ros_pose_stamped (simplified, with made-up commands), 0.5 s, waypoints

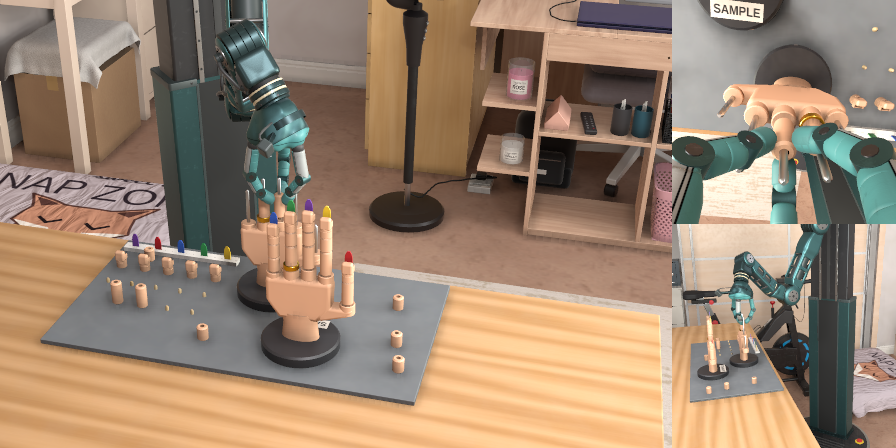R 467 -167 1050, 0 0 -100, -93 -37 0, 14, tips 0 -15 152, 14 8 152, -13 8 152. Base. Camera 1778 -823 1792, -76 44 -48, 50 87 1
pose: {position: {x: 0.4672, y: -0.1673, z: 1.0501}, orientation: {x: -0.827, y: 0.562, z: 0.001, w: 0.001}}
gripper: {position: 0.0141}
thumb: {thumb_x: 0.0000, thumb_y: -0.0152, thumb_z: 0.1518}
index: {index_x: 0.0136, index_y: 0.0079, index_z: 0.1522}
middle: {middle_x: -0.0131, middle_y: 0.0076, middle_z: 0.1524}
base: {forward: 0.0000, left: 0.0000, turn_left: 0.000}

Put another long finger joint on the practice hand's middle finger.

pose: {position: {x: 0.4674, y: -0.1663, z: 1.0445}, orientation: {x: -0.828, y: 0.561, z: 0.000, w: 0.000}}
gripper: {position: 0.0189}
thumb: {thumb_x: 0.0000, thumb_y: -0.0181, thumb_z: 0.1520}
index: {index_x: 0.0153, index_y: 0.0090, index_z: 0.1521}
middle: {middle_x: -0.0147, middle_y: 0.0086, middle_z: 0.1524}
base: {forward: 0.0001, left: 0.0000, turn_left: 0.000}
